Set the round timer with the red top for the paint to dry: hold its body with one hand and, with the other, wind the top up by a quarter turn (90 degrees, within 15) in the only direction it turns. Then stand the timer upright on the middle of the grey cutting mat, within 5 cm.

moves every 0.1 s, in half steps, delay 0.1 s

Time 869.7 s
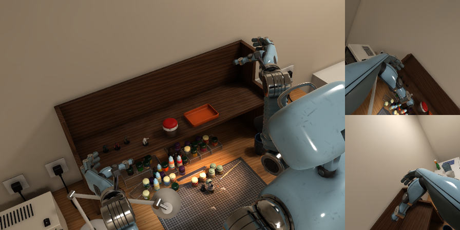C539 R548662516425529560561493579108t516523626i525655627m507655627r489656622l472656603e566727451 L434693430546519587588480457108t516477626i525345627m507345627r489344622l472344603e473742342

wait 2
Rr500488503l500497502
Rr499453501l502470515
Ri501500500r500421478l507429508
Rr501425450l509413473
Rr501456452l504440449
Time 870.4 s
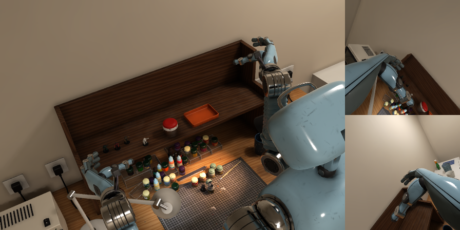C539 R548662516425529560561493579108t516523626i526655627m507655627r489577602l478584611e566727451 L434693430546519587588480457108t516477626i525345627m507345627r489344622l472344603e473742342

Rr501487476l502476457
Rr501497492l501496481
Rt500500499r501499497l502500497
Rl502500497
Rr500500497l502500497
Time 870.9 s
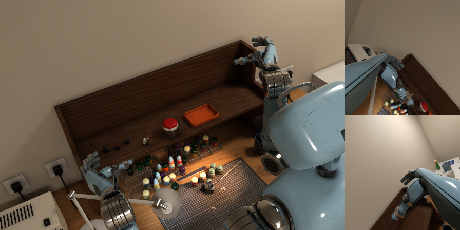C539 R547662516425529560561493579108t516524626i526655627m507655627r490563574l479560567e566727451 L434693430546519587588480457108t516477626i525345627m507345627r489344622l472344603e473742342

Rt500499500r500500498l501500497 L502496500
R500502500l501500497e507500491 L502488500e497482484
Re512500484 L500478500e498468476
Rl501500498e515498479 L502472498e498462478
Re515496479 L502470498e499462482
R502500500e515494479 L500472500e499464484
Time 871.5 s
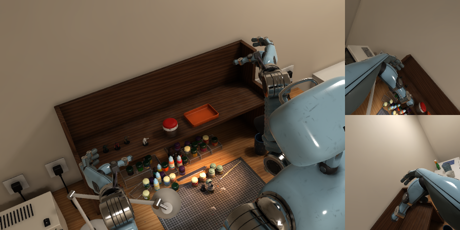C539 R547662516425529560561493579108t516523626i526655627m507655627r490563572l479560564e568727448 L434689429546519587588480457108t516477626i525345627m507345627r489344622l472344603e472736339

Re512494484 L500478500e499470484
R502498500 L500486500e498478486
Le498490490
hold
R500500500
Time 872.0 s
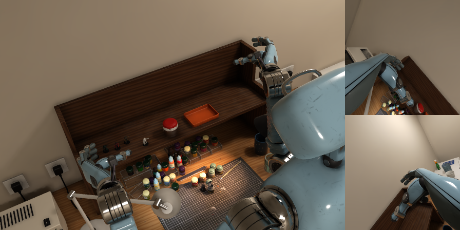C539 R548662516425529560561493579108t516523626i526655627m507655627r490563572l479560563e570726444 L434684429546519587588480457108t516477626i525345627m507345627r489344622l472344603e472729335

hold
hold
R495510505500496498500t500507501i500490500m500491500e518504509
R486522511499492494500t500509502i500488500m500488500e539512518
R472540515497486492500t500511500i500488500m500488500e556518519
R460556515496482490500t500508500i500495500m500495500e568520517
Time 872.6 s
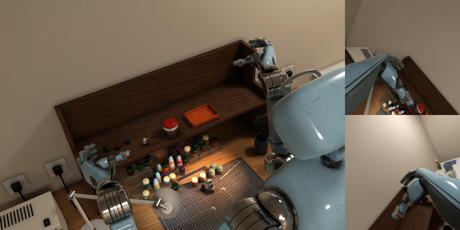C539 R545666517424531557558492581099t516530628i526645627m506645627r490563572l479560563e578728447 L434684429546519587588480457108t516477626i525345627m507345627r489344622l472344603e472729335

R445568513496480488500i500495500m500495500e576520518
R437576511496478488500e579512523
R435580509496478488500e563508516
R434580507496480488500t500503498e534512496
R432578503496480488500e514514486
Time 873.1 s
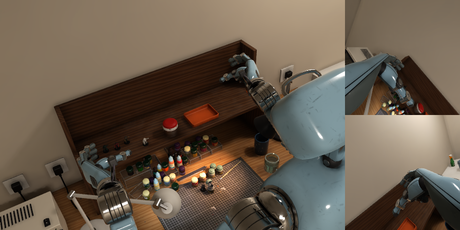C539 R529686520419541541541490591087t516536627i526639627m506639627r490563572l479560563e594733450 L434684430546519587588480457108t516477626i525345627m507345627r489344622l472344603e472729335

R427578500496480488500t500502500e504512485
R429578500496480488500i500499500m500499500e500510488
R429578500496480488500t500501500i499500500e496506490
R429576500496480488500i500501500e495502495
R429574498496478488500t500501500i500501500e499494508
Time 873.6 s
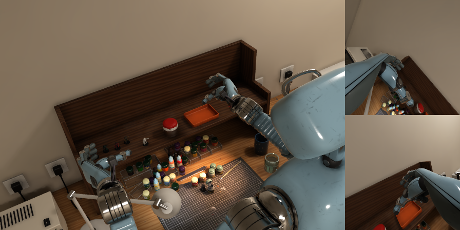C539 R509709520418552525522490597084t516538627i525638627m506638627r490563572l479560563e594735447 L434684430546519587588480458108t516477626i525345627m507345627r489344622l472344603e472729335

R437568496496478488500e501488516
R447558499496480488500m500501500
R461542498496484490500
R475524496499488494500
R488510498499492496500
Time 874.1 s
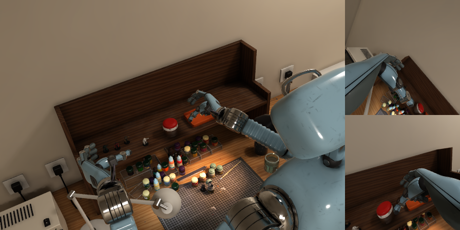C539 R495725519421560510506492599084t516539627i526639627m506639627r490563572l479560563e593732450 L434684430546519587588480458108t516477626i525345627m507345627r489344622l472344603e472729335

hold
R502498500500500500500
hold
R500500498
R492502501
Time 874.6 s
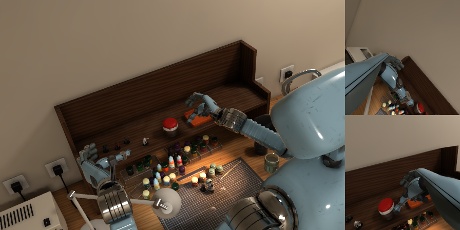C539 R494726518421561507502492600084t516539627i526639627m506639627r490563572l479560563e593732450 L434684429546519587588480457108t516477626i525345627m507345627r489344622l472344603e472729335

R484506503
R474512504
R464518504e479486510
R454526506e479474522
R451534508e476468524
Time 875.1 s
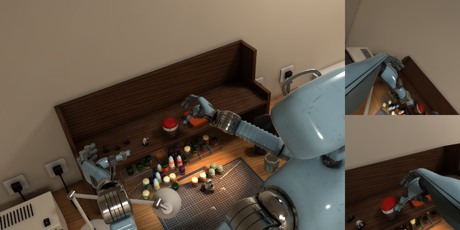C539 R488729519421561507502492600084t516539627i526639627m506639627r490563572l479560563e589730451 L434684429546519587588480457108t516477626i525345627m507345627r489344622l472344603e472729335

R452538506e473468523
R458538505e471476511
R468534503e471488499
R478528502t500504500i500496500m500496500
R486520500t500505501i500496501r500500499l501500498
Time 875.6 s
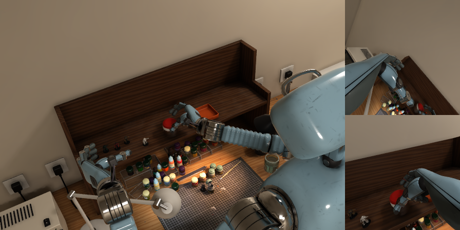C539 R476739521421561507502492600084t516539627i526639627m506639627r490563572l479560563e582724455 L434684430546519587588480458108t516477626i525345627m507345627r489344622l472344603e472729335

R492514499t500503500i500497500r500499500l501500500
R496508501t500502500i500499500r500500499l501500499
Rt499500500r500500501l501500501
hold
hold
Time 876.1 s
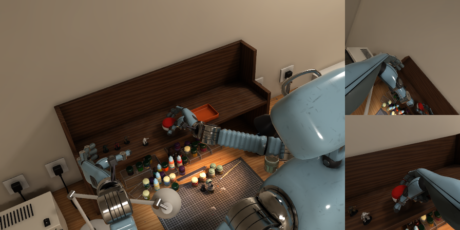C539 R473742521421561507502492600076t516543628i525635628m506635627r491563572l480560563e579723454 L434684429546519587588480457108t516477626i525345627m507345627r489344622l472344603e472729335

hold
Rt500504500i500495500m500495500
hold
Rt500499500i500495500m500495500
Ri500495500m500495500
Ri501500500m500495500
Ri500501500m500495500
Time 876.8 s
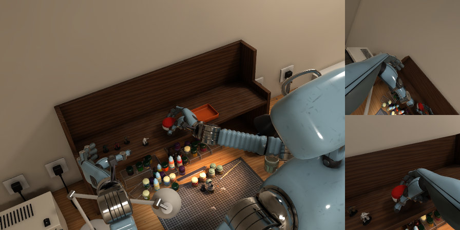C539 R473742521421561507502492600069t516543628i526629627m506628627r491563572l480560563e579723454 L434684430546519587588480457108t516477626i525345627m507345627r489344622l472344603e472729335

Ri500499500m501500500
Rt501508501i499493500m500496500r500500498l500500498
Rt501517501i499487500m500490499r500499496l501500496
Rt501523500i499485499m500485498
Rm500486498r500500496l502500496
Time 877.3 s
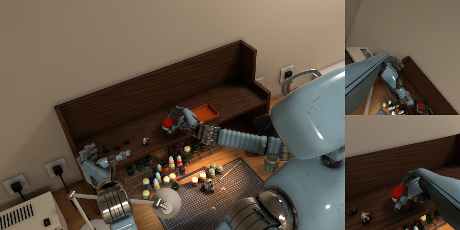C539 R473742521421561507502492600062t516547629i525627628m507625627r491562569l479560561e579723454 L434684430546519587588480457108t516477626i525345627m507345627r489344622l472344603e472729335

Rt500521499i499483499m500484497r500500496l501500496
R500498500 L502500502t500495500i500506500m500506500r500506500l500503503
R499488496r499500496l500500497 L510500509502504500500t500491502i500512500m500512500r500512500l500509503
R499472492500496500500t501519499m499483497r499500496l500500497 L517502517504508499500t500489501i500512500m500512500r500512500
R493452481500488500500 L525502526506514501500t500490500i500505500m500505500r500505500l500505500
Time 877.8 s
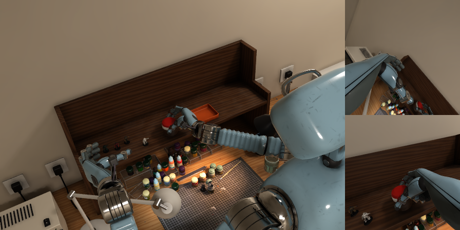C539 R473740520421561506501492600060t515550629i526627628m507626627r491562563l479561555e579723454 L436684431549518585587480455097t516469628i525356627m506355627r489355622l472353607e472729336

R491438471500482500500r500500497l500501497 L532504533506520501500t500495499i500504500m500504500r500504500l500503499
R485432460500474502500e525478530 L533504537508522499500
R482430450500466502500r500501498l500501498e529470538 L531504537508520499500t500499498
R482428442500464500500e526466536 L530506536508520501500t500497499
R482428438500464500500m501484497r499502499l500501498e522462535 L530504534508522501500t500502500
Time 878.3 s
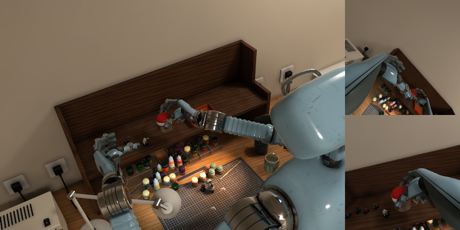C539 R469722508422561486476492597057t515551629i526625628m506625628r491562560l478562552e586717462 L445685441565512575576484437088t516464627i525359627m506359627r489359622l472356606e473732342

R483430432500462500500e518458534 L528502532508520501500t500497501i500504501m500502500
R484430430500462500500e516456534 L525504530508520499500t500501499i500501500m500501500
R488430429500464500500r499502499e512452533 L525504528508520499500t500495500i500504500m500502500
R490432429500464500500e511450529 L521504527508520501500t500490501i500507501m500504500
R494432430500462502500e511446529 L521504527508520501500t500499500i500498500m500499500
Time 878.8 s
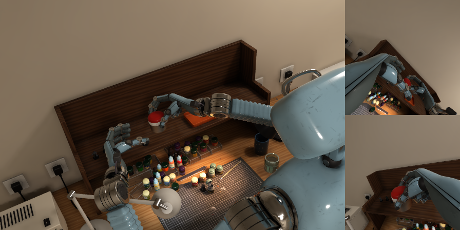C539 R465705489430562463448492585057t515551629i526625628m506625628r490564558l478563551e589708469 L452686448578507563563489423084t516462627i525363628m506361627r489359622l472356606e473733347

R503434431500462502500 L520504525508520499500
R512438437500464500500 L520502523506520499500
R516438440500464500500 L519502519506520501500
R528442449500462500500 L519502517508520501500
R537446457500464500500 L517502517508520499500
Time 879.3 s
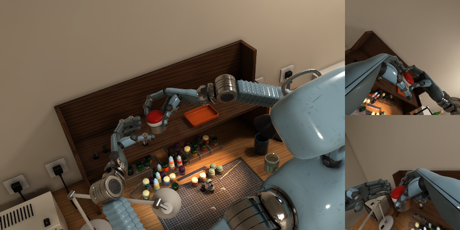C539 R468689471447562442422491562057t515551629i527625628m506625628r490564558l478563551e592694476 L458687454589503546546495411085t516462627i525360628m506360627r489359622l472356606e473734355

R544454470498468500500 L514500514506516499500
R545462478498472500500 L512500510504514501500
R538470487500478502500 L507500505504510501500
R530482495500486502500 L507500503502506500500
R516490499498492500500
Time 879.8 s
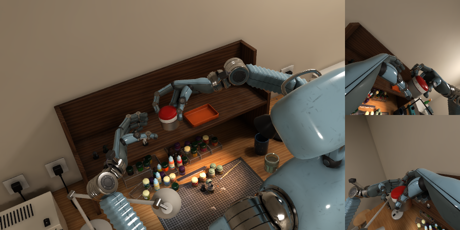C539 R480679464463562431409491540057t515551629i527625628m506625628r490564558l478563551e601687479 L461687457594500533533500406086t516462627i525360628m506360627r489359622l472356606e473733362

hold
hold
hold
L511498502
L523498506502500500500
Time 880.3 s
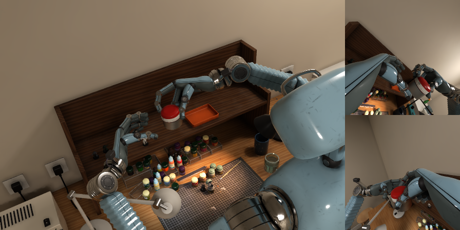C539 R481679463464561429408492539057t515552629i527625628m506624628r490564558l478563551e600687479 L461687457594500533533500406086t516462627i525360628m506360627r489359622l472356606e473733362

L540500511
L553502515t500499500r500503500l500503500
L558500517t500496501i500503500m500502500
L556500517t500495501i500504500m500505500r500504500l500504500
L541500513t500495500i500505500m500505500r500505500l500505500
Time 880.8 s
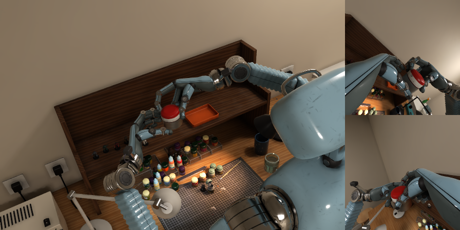C539 R481679463464561429408492539057t515552629i527625628m506625628r490564558l478563551e600687479 L475687461594500533533500406080t516459628i525362628m506362627r489362622l472359606e478737362

L526500508i500505500m500505500r500505500l500505500
L512498502t500496500i500505500m500505500r500505500l500505500
Lt500502500i500505500m500505500r500505500l500505500
Li500505500m500505500r500505500l500505500
Rt502517499i497484498 L502500502t500502500i500505500m500505500r500505500l500504500
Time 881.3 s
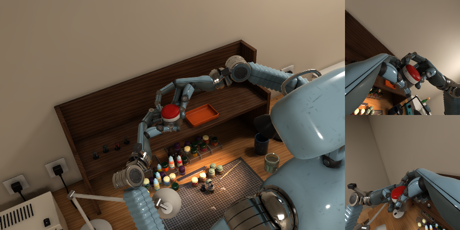C539 R481679464464561429408492539057t515552629i527625628m506625628r490564558l478563551e601687479 L479687462594500533533500406071t516458628i525370627m506370627r489370622l473368606e479738363

Li500505500m500505500r500505500l500504500
Li500505500m500505500r500505500l500505500
R502498498500504500500 L500498498500498500500i500505500m500505500r500505500
R502498498500510500500 L502500498500496500500i500505500m501500500r500505500l500505500
R504500497500518500500 L502500498500492500500t500492501m500502500
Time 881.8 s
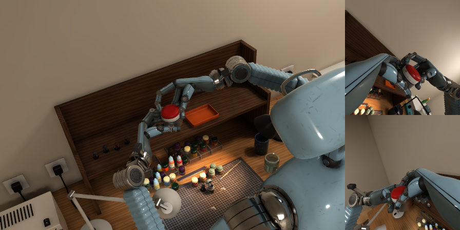C539 R481679463462561431410492542057t516552629i526625628m506624628r490564558l478563551e601686479 L479687462594500535535500406066t516458628i525376628m506375627r489378622l473375606e479738362

R504500499500524500500 L504500497500488500500t500483501i499509499m500505499
R504498497500528500500 L504498497500486500500t501476501i499514499m500508499
R503500493500532500500 L506498497500484500500t501480500i499515499m500508499
R503500493500536500500 L503498495500482500500t502481499i499519498m500511499r500503500l500503500
R503500491500536500500 L503498495500482500500
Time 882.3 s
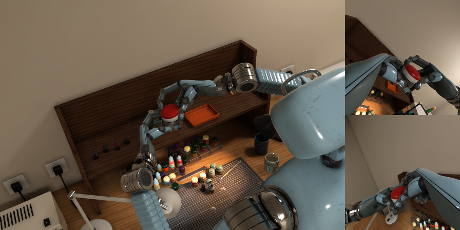C539 R481679464447562442423492563057t516552629i525625628m506624628r490564558l478563551e603686479 L479687462589500545545500411057t515449629i525376628m507375627r489379622l473377606e482740360

R503500493500536500500 L506498497500482502500l500502500
R503502493500536500500 L506500497500482502500
R501502494500536500500 L504500497502484500500
R501502494500536500500 L504498497502484500500
R501500494498536498500e446490491 L506498497500482500500
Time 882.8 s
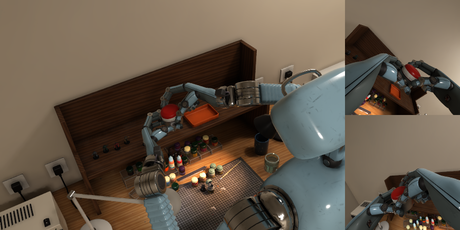C539 R481678463430561464448490585056t515552629i526625628m506624628r490564558l478563551e595689478 L479688462581500559559500419057t517449629i525375628m507376628r489382622l472380606e487743357

R501502494498536498500 L506498497500482502500
R501502494498536498500 L506498497502482502500
R499502494498536498500 L506498497502482502500
R499502494498532498500 L506498497502484502500
R499502496498528498500t505517499i498484499 L506498499504488501500
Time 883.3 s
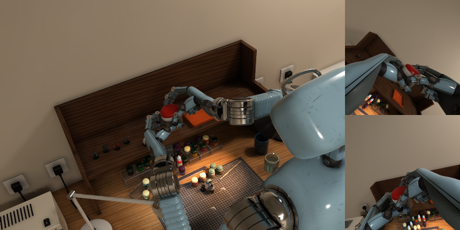C539 R481678463421560490480490597056t513552629i526625628m507625627r490564558l478563551e578686473 L479688461569500572572499431057t519449629i524375628m506376628r489382622l472380606e496747360

R500502498497522496500e459486485 L506498499504490501500
R500500498497514496500 Lt497484499i499521497
R500500498496508499500 L506498499503496504500
hold
Rt506517500 L504498501
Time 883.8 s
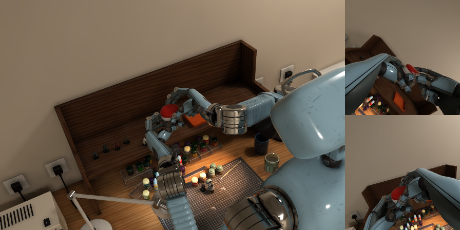C539 R481678463420560499491490599057t513551628i526624628m507625628r490564558l478563551e572685471 L479687461565501576576499435057t519449629i524375628m506376628r489382622l472380606e500748361

hold
R498502500
R496506503497504496500 L503502504504498501500t496484499m500511498
R495510505497506496500 L503508506504496501500e509504490
R493516507496508499500t506517499 L502514510502492502500e510506484
R492522512496510499500 L500520512503488504500e525508490
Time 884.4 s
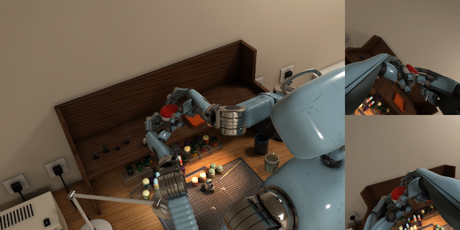C539 R481680464420560501493489599056t514552629i526624628m507624628r490564558l478563551e571685470 L478689462563500577577498437057t518449629i524375628m506376628r489382622l472380606e500748360

R492526512495512497500 L500524514505486503500e531510491
R492526512495512497500 L502524514505486503500e525508490
R491520510496510499500 L502518510502490502500t495484499e518506489
R493512505496508499500 L503512508502494502500e513502492
Le509502494
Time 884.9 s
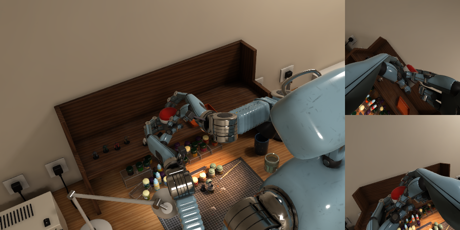C539 R479685467421560508502490599056t514551629i526624628m507624628r490564558l478563551e569688469 L477694465555500584584498445057t518448629i524375628m506376628r489382622l472380606e504750358

R498502500
Rt507517499
hold
Lt497488500i500516499m500509499
Lt499496500i500505500m500503500
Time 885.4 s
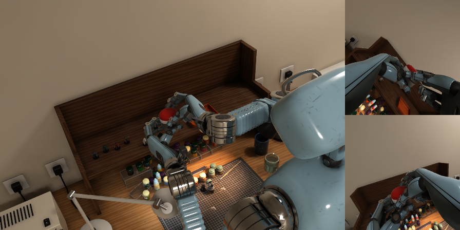C539 R479686468421560509503490599057t515551629i526624628m507624628r490564558l478563551e569688469 L477695466554500584584498446057t517448629i524375628m506376627r489382622l472380606e504750358

Lt500501500i500499500m500499500r500499500l500499500
Lt500503500i500497500m500497500r500496500l500496500
Lt500505500i500496500m500495500r500494500l500494500
Lt499507499i500495500m500491500r500485500l500488500
Lt499507498i501495499r500487500
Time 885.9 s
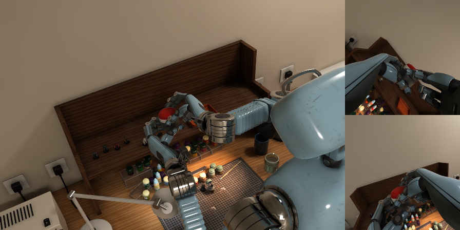C539 R479686468421560509504491599056t519552629i526625628m506624628r490564558l478563551e569688468 L477695466554500584584499446065t517452629i524370628m506372628r489379622l472376606e504750358

Lt499506498m501496499
Rt499517499m500486498 L500500498t499509499i501492500m501493500r500490500l500488500
L495500493t500506499i500492500m500492500r500491500l501491501
R502502500 L489498484
R507510505500496500500 L483498472l500496499
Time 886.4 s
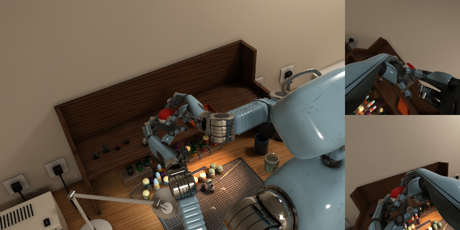C539 R479686468421561508504492600056t520552629i526625628m506624628r490564558l478563551e568688468 L477695465554500584584500446087t516463627i525360628m507360628r489360623l472358607e504750357

R514522512500490500500 L475500462t500501500r500499500
R524538524500482500500e569524527 L469498450
R532556533500476500500t499516499m500485497e596532531 L464498445
R537572536500474500500e611540524 L464496455
R538582536500474500500e620542514 L469494473
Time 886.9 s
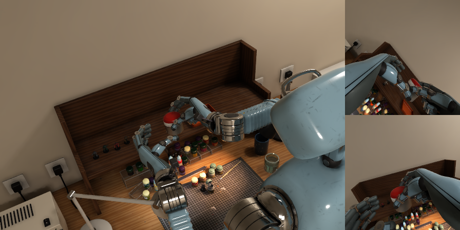C539 R484697473421561496489491599056t519552629i525625628m506624628r490564558l478563551e589696474 L468695453554500584584500446090t516464627i525358627m506357627r489357623l472354606e497746342

R539590528500474500500e614540503 L481494495
R540594520500478500500e602538493 L492496512
R538594512500482500500e585538486
R536594506500486500500t499516499m501485497e572536480 L501498504
R534594498500490500500e560540474
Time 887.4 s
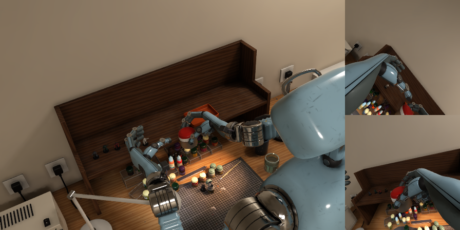C539 R494723478424561480468491594056t518552629i525625628m506624628r490564558l478563551e615706472 L464694452554500584584500446090t516464627i525358627m506357627r489357623l472354606e494745342

R535594492500490500500e554542469
R535596490500492500500e547544466
R534596486e538546463 L502500500
R532596483500498500500e534548458
R531594481e529550453
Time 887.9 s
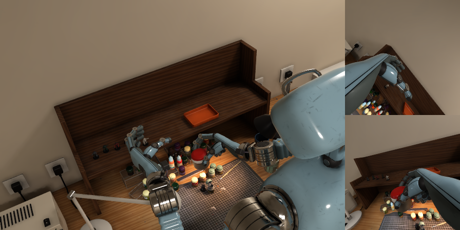C539 R504749475425561475462491592056t517552629i526625628m506624628r490564558l478563551e627719462 L465693452554500584584500446090t516464627i525358627m506357627r489357623l472354606e494745342

R529594481t499516499e524550449
R529596479498502500500e519552444
R527596477498506500500e512554439
R523594480500508500500e503554435
R519588483500510500500e495550436
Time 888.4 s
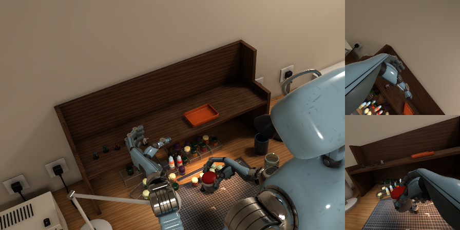C539 R511774470425561475463491592056t516552629i526625628m506624628r490564558l478563551e631731449 L465693452554500584584500446090t516464627i525358627m506357627r489357623l472354606e494745342

R516582485500514500500e488544439
R512568488500516498500
R507554493500514498500
R503542495500514500500
R503534495500514500500
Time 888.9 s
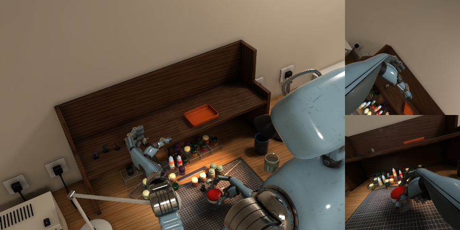C539 R514794467422561484474491596056t516552629i526625628m506624628r490564558l478563551e628742434 L465693452554500584584500446090t516464627i525358627m506357627r489357623l472354606e494745342

R502524498500512500500
R502518498500510500500
hold
R498514500
hold
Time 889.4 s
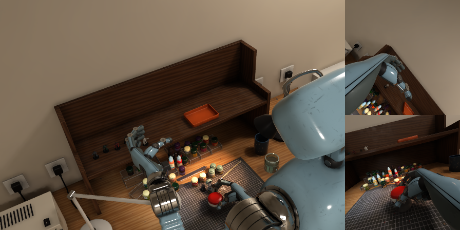C539 R515799467420560493484490598056t517551629i526625628m507624628r490564558l478563551e624746427 L465693452554500584584500446090t516464627i525358627m506357627r489357623l472354606e495745342

Rt500518499i498485499m499486497
hold
hold
L496500503
L495502505
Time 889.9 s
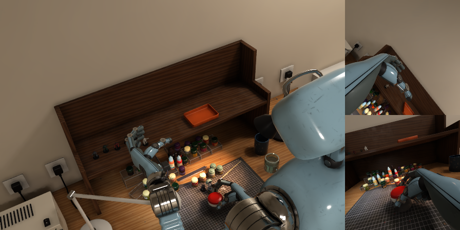C539 R515799467420560493484490598056t517552629i526625628m506624628r490564558l478563551e624746427 L465693452554500584584500446090t516464627i525358627m506357627r489357623l472354606e495745342

hold
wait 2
Rt500509500i499492500m500493499
R498514500t500499500i500500501m500499500
Rt500498500i500502500m500502500
Rt499496500i500504500m500504500
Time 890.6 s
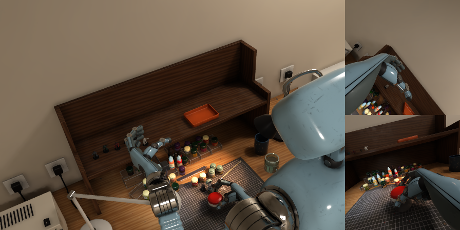C539 R515799467421560493484490598059t518550629i526626628m506624628r490564558l478563551e624746427 L464693452554500584584500446090t516464627i525358627m506357627r489357623l472354606e494745342

Rt499495500i499507500m500510500r500500502l500500502
R498502500500500498500t499493498i499508499m500510499r501497505l502497505
Rt499493498i499505499m500506499r500499509l502497506
Rt499497498i500501499r500500505l501499504
R502496502t500499500i500503500m500503500r500500503l501500503
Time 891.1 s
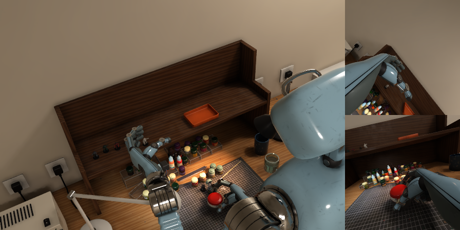C539 R514801467421561492484491598078t516541627i525635627m506635627r491562565l479560556e624746427 L464693453554500584584500446090t516464627i525358627m506357627r489357623l472354606e494745342

R504490501i500503500r500500503l501500502
R510478500t500499500l501500502
R514468502r500500503l501500502e525488514
R521456503t500496499i500504500m501504500r500500503l501500502
R529444503l501500502
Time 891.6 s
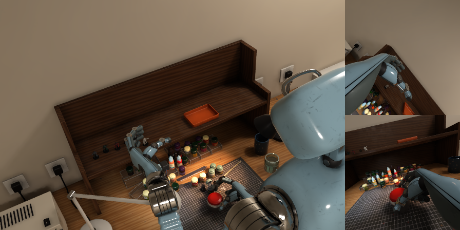C539 R517795467422562492484491598081t516540627i525638627m506638627r491562569l479560560e629744430 L464693453554500584584500446090t516464627i525358627m506357627r489357623l472354606e494745342

R533438503r500501502l501500502
R535438504m500501500r500501502l501501502e548472520
R535442504t500498500e544472521
R531450505e539474516
R523462504e528480510
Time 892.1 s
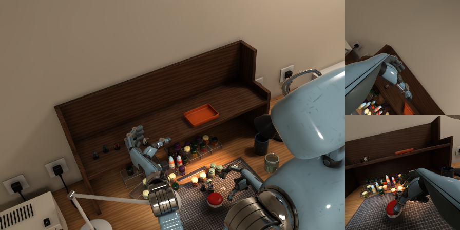C539 R526780468422562492484492598087t516537627i526641627m507641627r491563572l479561563e640738433 L464694453554500584584500446090t516464627i525358627m506357627r489357623l472354606e494745342

R514472502e519486507
R508484501
hold
R502500500
hold
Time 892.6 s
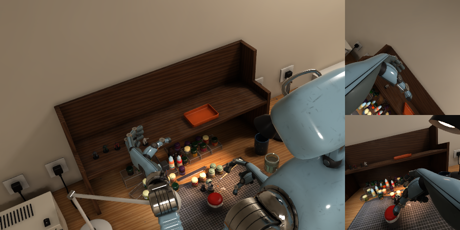C539 R529774468422561492483491598089t516536627i526641627m507641627r491563572l479561563e645734435 L464694453554500584584500446090t516464627i525358627m506357627r489357623l472354606e494745342

hold
hold
hold
hold
hold
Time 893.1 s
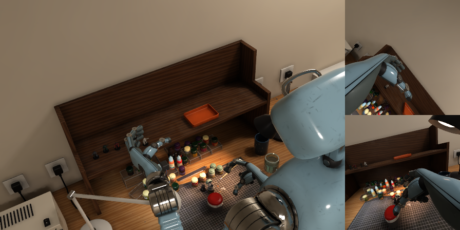C539 R530774468421561492483491598089t516536627i526641627m507641627r491563572l479561563e645734435 L464694453554500584584500446090t516464627i525358627m506357627r489357623l472354606e494745342

hold
hold
hold
